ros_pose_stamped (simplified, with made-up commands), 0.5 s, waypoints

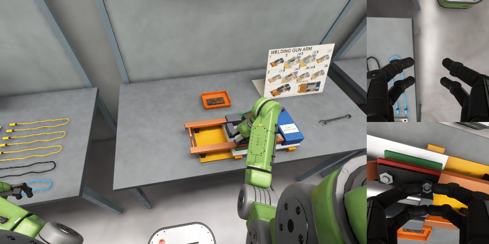R 483 -342 109, 16 5 -99, -28 96 0, 11, tips 19 -14 130, 18 13 131, -18 6 128, -18 -7 128. L 304 532 165, 0 0 -100, -100 -1 0, 45, tips 19 31 146, 18 -31 146, -18 -31 147, -18 31 146. Base. Head -9 54. Camera 105 -10 825, 57 -9 -81, -15 -99 0
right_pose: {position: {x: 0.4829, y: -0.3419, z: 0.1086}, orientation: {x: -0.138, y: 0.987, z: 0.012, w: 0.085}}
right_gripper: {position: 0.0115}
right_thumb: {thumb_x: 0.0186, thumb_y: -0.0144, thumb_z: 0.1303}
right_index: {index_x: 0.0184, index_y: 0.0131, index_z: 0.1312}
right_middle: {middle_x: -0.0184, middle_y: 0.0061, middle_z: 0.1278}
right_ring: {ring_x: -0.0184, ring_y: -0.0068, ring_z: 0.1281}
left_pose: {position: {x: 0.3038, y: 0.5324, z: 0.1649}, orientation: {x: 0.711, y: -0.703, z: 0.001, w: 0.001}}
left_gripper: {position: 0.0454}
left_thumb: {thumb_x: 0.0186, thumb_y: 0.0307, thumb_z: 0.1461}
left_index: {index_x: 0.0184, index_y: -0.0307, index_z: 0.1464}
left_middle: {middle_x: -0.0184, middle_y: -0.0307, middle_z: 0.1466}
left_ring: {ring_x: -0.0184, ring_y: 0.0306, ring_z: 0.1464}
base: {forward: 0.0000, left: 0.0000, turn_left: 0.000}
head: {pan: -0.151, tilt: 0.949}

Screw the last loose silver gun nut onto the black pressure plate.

right_pose: {position: {x: 0.4759, y: -0.3614, z: 0.1071}, orientation: {x: 0.439, y: 0.894, z: -0.040, w: 0.076}}
right_gripper: {position: 0.0000}
right_thumb: {thumb_x: 0.0186, thumb_y: -0.0109, thumb_z: 0.1288}
right_index: {index_x: 0.0184, index_y: 0.0062, index_z: 0.1282}
right_middle: {middle_x: -0.0184, middle_y: 0.0059, middle_z: 0.1278}
right_ring: {ring_x: -0.0184, ring_y: -0.0070, ring_z: 0.1283}
left_pose: {position: {x: 0.3036, y: 0.5321, z: 0.1651}, orientation: {x: 0.711, y: -0.703, z: 0.001, w: 0.001}}
left_gripper: {position: 0.0456}
left_index: {index_x: 0.0184, index_y: -0.0316, index_z: 0.1463}
left_middle: {middle_x: -0.0184, middle_y: -0.0315, middle_z: 0.1465}
left_ring: {ring_x: -0.0184, ring_y: 0.0306, ring_z: 0.1463}
